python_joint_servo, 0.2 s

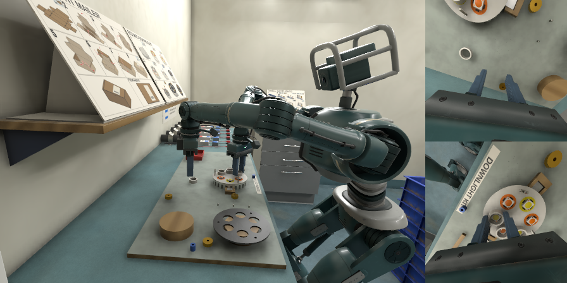R joints 114 17 -109 105 -70 73 -59, 391 -17 56, 0 0 -100, 64 77 0, 31. L joints 109 16 -108 63 -69 87 -126, 570 106 99, 0 1 -100, -18 98 1, 42. Torso joints 250. Base. Camera 455 828 392, 5 -97 -25, -100 -6 3
right.servo_j([1.994, 0.289, -1.910, 1.832, -1.224, 1.280, -1.025])
right.gripper.move(0.031)
left.servo_j([1.894, 0.281, -1.893, 1.100, -1.197, 1.524, -2.207])
left.gripper.move(0.042)
torso.move(0.250)
base.move(0.000, 0.000, 0.000)

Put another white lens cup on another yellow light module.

right.servo_j([1.995, 0.290, -1.909, 1.833, -1.223, 1.281, -1.025])
right.gripper.move(0.046)
